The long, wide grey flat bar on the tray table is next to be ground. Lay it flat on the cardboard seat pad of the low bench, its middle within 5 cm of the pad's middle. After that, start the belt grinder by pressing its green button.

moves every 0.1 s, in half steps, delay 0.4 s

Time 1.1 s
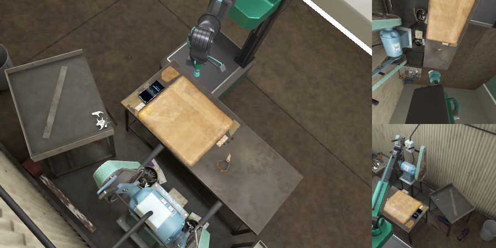C566 R558769412509599490534507594040e562729439

hold
R493504501
R482510504500502500500
R466520509497506503500
R452530511493508504500
R436540516487510507500
R422548519483510511500
R411556522479510518500
R407558523476506524500
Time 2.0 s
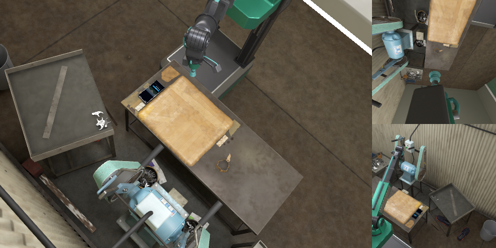C566 R553772413508599488536508593040e559731440

R407560523473504527500
R408558522475502528500
R407560523476500533500
R411558522477498534500
R414558522480496534500
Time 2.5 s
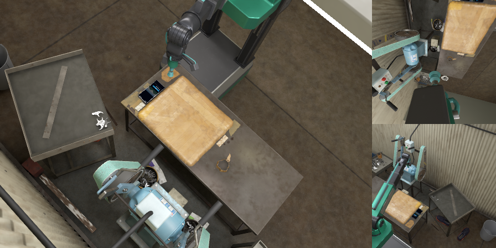C566 R532785418493596471540529587040e548744452

R411560522482496535500
R410562520486494534500
R411562522492494531500
R410562523497494525500
R407566523504492521500
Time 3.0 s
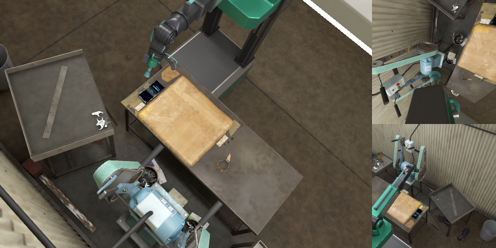C566 R509800424468582453527555579040e540762466

R408564522510490518500
R410566520513490518500
R410566523514492517500
R410568523514490517500
R411566522514490517500
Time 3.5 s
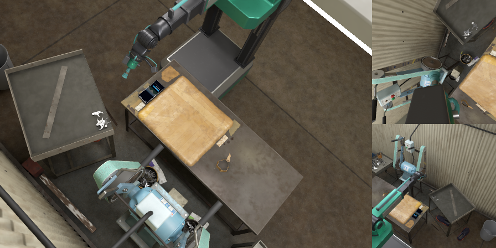C566 R485817430454572448507562578040e526780473

R411568522517490517500
R412568520516490516500
R412570520516488516500
R411570522516490516500
R412572520516490516500
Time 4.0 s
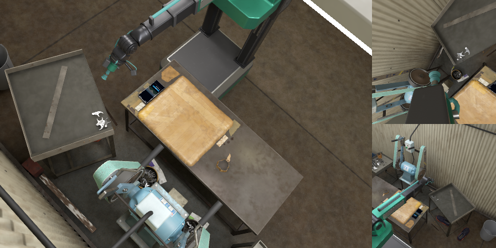C566 R462834435447570452491552585040e508796475

R415572520514490514500
R415574520514490511500
R415576520514492511500
R418578520514494511500
R421578520511494511500
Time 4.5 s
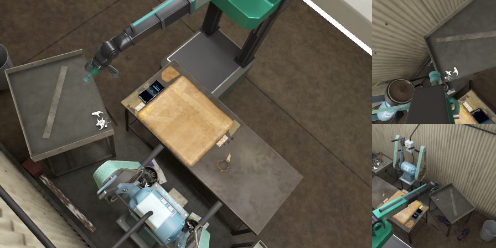C566 R440852441442569456477537590040e489812476

R422578519510494510500
R424580517510496507500
R424584517510496507500
R429586517507498507500
R434584516506500506500
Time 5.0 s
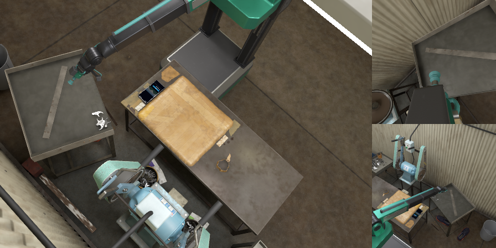C566 R419872446438568460467524591040e470830478

R445578513504500504500
R455566511
R468554510501502501500
R477540506
R487524501
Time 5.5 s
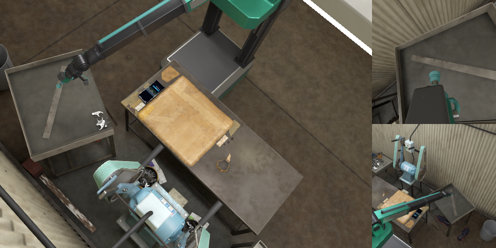C566 R400893450435567463464516592040e453850479

hold
hold
R501500501
R500506500
R500518500e500520500
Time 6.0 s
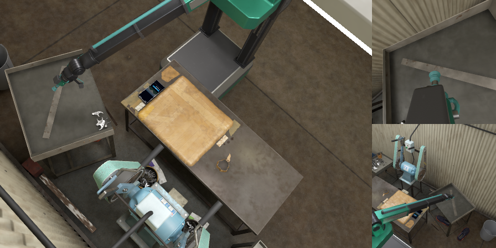C566 R394904452434566464465515592040e446862480

R500536500e500536500
R500550500e500552500
R500554500e500554500
R500554500e500554500
R500548500e500548500
R500530500e500532500
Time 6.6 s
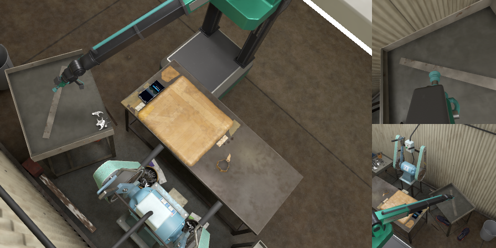C566 R394908452434567464465515592040e446866480

hold
R500502500
hold
hold
hold
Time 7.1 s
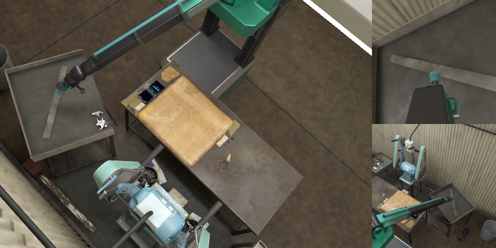C566 R394921452434566464465515592040e446879480

R499502499503500494500
R496504499507500487500
R494508497511500480500
R492510497514500474500
R492512497515500470500
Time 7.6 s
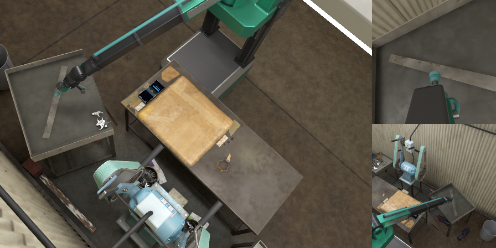C566 R394921452434566464465515592040e446879480

R492514497517500469500
R493516496518500467500
R493516496518500467500
R494516497518500467500
R496518499518500467500
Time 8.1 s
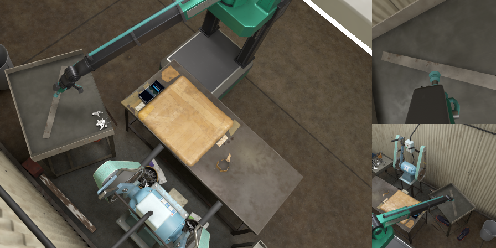C566 R392923451448580471467512594040e438875476

R496520499518500467500
R496522499517500469460
R496522499515500470500
R497522497515500473500
R499522499511500480500
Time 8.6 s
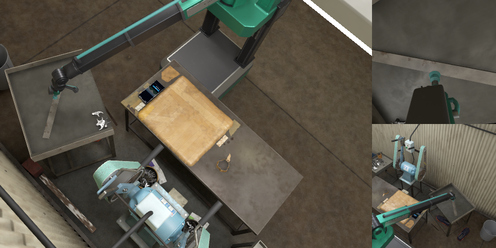C566 R391927451473595485470506595040e424873469

R500522500507500487500
R500522500504500493500
R500520500
R500512500
hold
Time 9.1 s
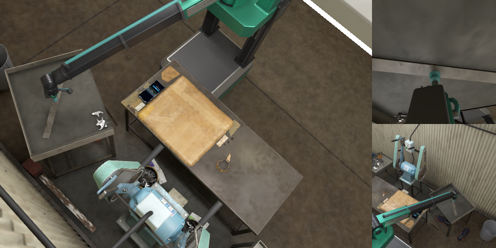C566 R390933450497600498470501596000e412876462

hold
hold
R500504500
R500494500
R500482500
R500466500
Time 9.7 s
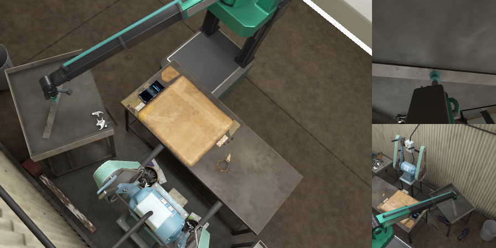C566 R390935450500600500470500596000e411879461

R499446499
R500430500
R500430500
R500438500
R500452500
